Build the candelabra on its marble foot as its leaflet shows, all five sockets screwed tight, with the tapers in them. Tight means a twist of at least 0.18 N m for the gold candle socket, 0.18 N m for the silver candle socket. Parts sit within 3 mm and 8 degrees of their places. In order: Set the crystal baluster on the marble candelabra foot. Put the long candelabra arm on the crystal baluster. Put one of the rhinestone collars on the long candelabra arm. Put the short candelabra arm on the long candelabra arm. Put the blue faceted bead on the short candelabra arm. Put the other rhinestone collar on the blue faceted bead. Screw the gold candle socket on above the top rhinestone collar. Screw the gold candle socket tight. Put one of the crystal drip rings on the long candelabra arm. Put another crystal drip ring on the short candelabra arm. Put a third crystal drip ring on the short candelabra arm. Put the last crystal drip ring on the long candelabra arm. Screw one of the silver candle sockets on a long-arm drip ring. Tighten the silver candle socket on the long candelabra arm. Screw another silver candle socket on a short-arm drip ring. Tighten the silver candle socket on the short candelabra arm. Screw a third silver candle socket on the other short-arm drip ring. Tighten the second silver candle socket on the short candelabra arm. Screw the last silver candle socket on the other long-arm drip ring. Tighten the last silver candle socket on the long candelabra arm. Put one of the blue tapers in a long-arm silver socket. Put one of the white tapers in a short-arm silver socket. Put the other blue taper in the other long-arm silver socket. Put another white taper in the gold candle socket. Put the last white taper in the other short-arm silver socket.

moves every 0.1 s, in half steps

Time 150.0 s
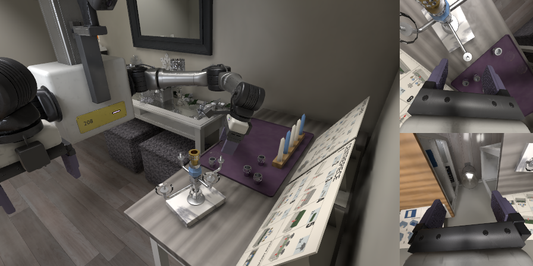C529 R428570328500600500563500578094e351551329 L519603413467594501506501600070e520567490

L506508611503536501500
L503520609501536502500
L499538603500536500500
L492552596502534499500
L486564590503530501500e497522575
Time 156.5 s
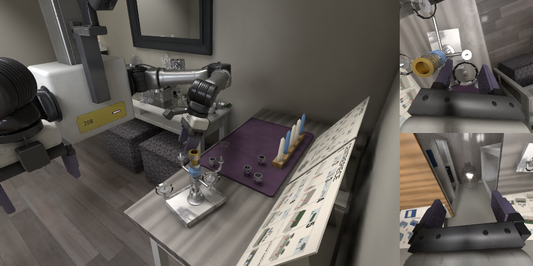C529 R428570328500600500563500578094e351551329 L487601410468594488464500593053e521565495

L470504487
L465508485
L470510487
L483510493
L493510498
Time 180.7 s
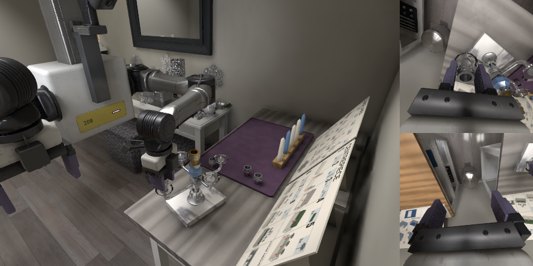C529 R428570328500600500563500578094e351551329 L471610375500600500537500593037e501567452

L500498500500392500500
L500500500500390500500e501492502
L500500500500392500500
L500500500500392500500
L500500500500392500500
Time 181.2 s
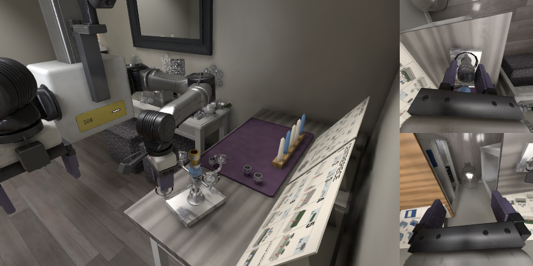C529 R428570328500600500563500578094e351550329 L471610375500600500448500585037e500565452

L500500500500392500500
L499500498500392500500
L499500498500390500500
L500500500500392500500e498486501
L501500502500392500500
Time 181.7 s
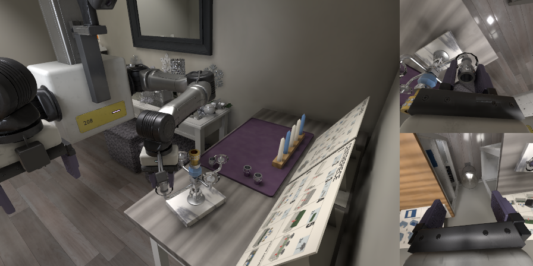C529 R428570328500600500563500578094e351551329 L471610375500600500401500489037e500563452

L501498502500392500500
L500498500500390500500
L499500498500390500500
L500500500500392500500
L500500500500392500500
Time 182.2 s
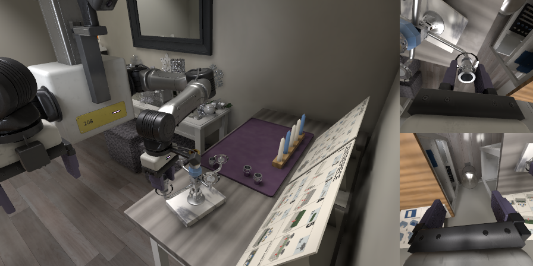C529 R428570328500600500563500578094e351551329 L471610375500600500449500414037e500561452

L500500500500392500500
L500500500500392500500
L500500500500392500500
L500500500500392500500
L500500500500398500463
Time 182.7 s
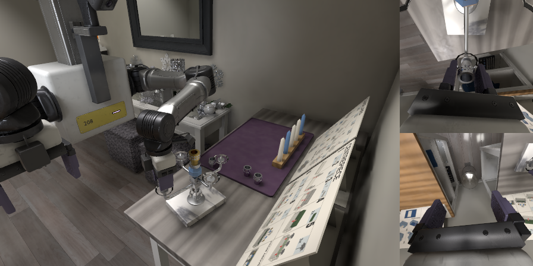C529 R428570328500600500563500578094e351551329 L471610375500600500547500412037e500559452

L500500500500436500500
hold
hold
hold
hold
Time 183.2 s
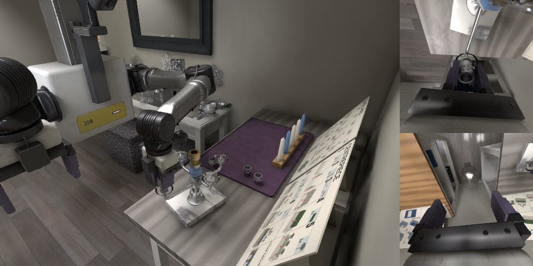C529 R428570328500600500563500578094e351551329 L471610375500600500570500428029e500558452

hold
hold
L500500500500546500500
L500500500500592500500
L500500500500608500500
L500500500500608500500
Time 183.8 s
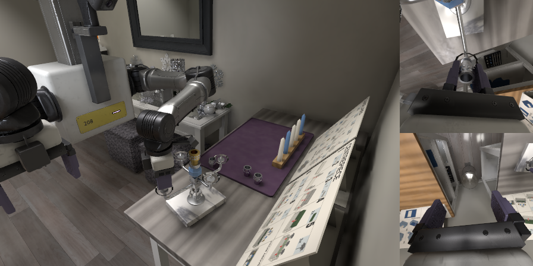C529 R428570328500600500563500578094e351551329 L471610375500600500532500405029e500560452

L498500501500608500500
L498500501500608500500
L498500501500610500500
L499500503500610500500
L499500503500608500500
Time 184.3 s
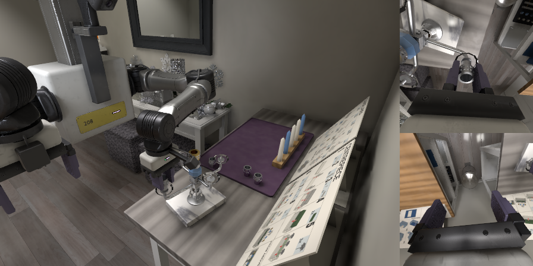C529 R428570328500600500563500578094e351551329 L471610375500600500428500431029e500562452

L501500502500608500500
L501500502500610500500
L501500502500610500500
L501500502500608500500
L501500502500608500500
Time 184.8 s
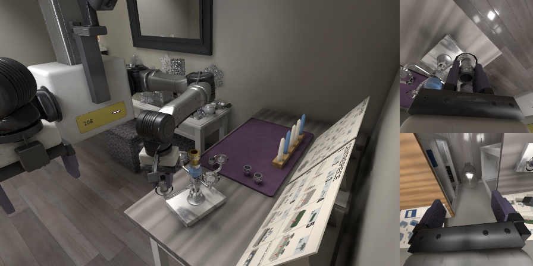C529 R428570328500600500563500578094e351551329 L471610375500600500401500516029e500564452

L501500504500610500500
L503500503500610500500
L503500501500608500500
L503500501500608500500
L503500501500608500500
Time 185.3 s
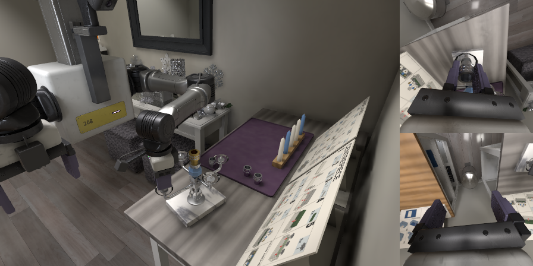C529 R428570328500600500563500578094e351551329 L471610375500600500463500593029e500566451

L503500501500608500500
L503500501500608500500
L503500501500610500500
L503500501500610500500
L502500499500610500500
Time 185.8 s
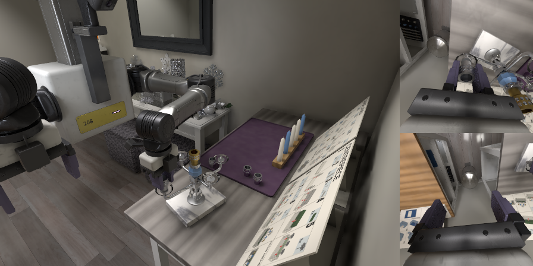C529 R428570328500600500563500578094e351551329 L471610375500600500561500579029e500567452

L502500499500608500500
L502500499500608500500
L502500499500608500500
L502500499500602500510
L502500499500564500508
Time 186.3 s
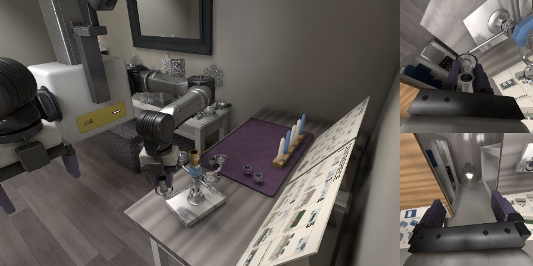C529 R428570328500600500563500578094e351551329 L471610375500600500598500481029e500568452

L500500500500522500500
hold
hold
hold
hold
hold
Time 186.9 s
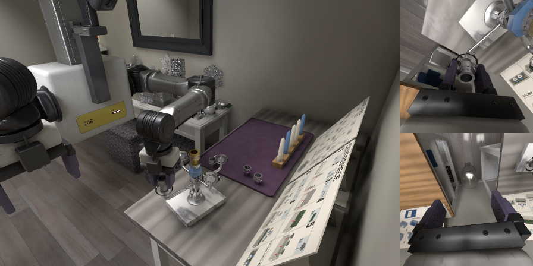C529 R428570328500600500563500578094e351551329 L471610375500600500596500471037e500568452

L500500500500454500500
L500500500500410500500
L500500500500394500500
L500500500500392500500
L500500500500390500500e501492502
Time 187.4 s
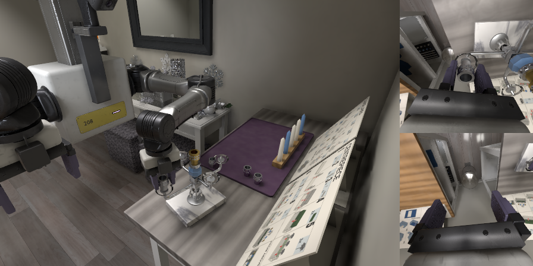C529 R428570328500600500563500578094e351551329 L471610375500600500585500553037e500567452

L500500500500390500500
L502498499500392500500
L500500500500392500500
L500500500500392500500
L500500500500392500500
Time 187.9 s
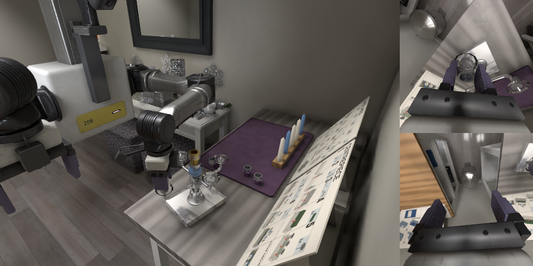C529 R428570328500600500563500578094e351551329 L471610375500600500498500600037e500566452

L500498500500392500500
L500500500500392500500
L500500500500392500500
L500500500500392500500
L500500500500392500500
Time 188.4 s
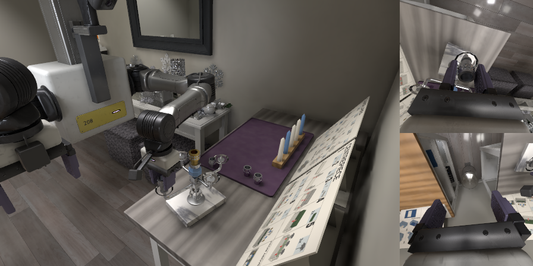C529 R428570328500600500563500578094e351551329 L471610375500600500414500550037e500565452

L500500500500392500500
L500500500500392500500
L500500500500392500500
L500500500500392500500
L500500500500392500500e497484497
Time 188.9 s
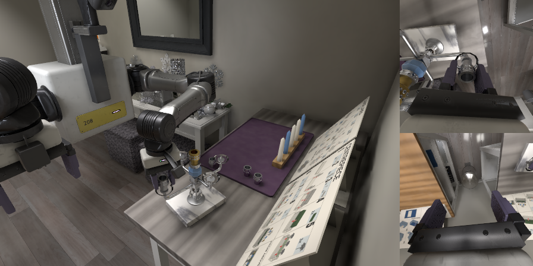C529 R428570328500600500563500578094e351551329 L471610375500600500412500452037e500564452

L500500500500390500500
L500498500500392500500
L500500500502392499500
L500500500502392499500
L500500500500390500500
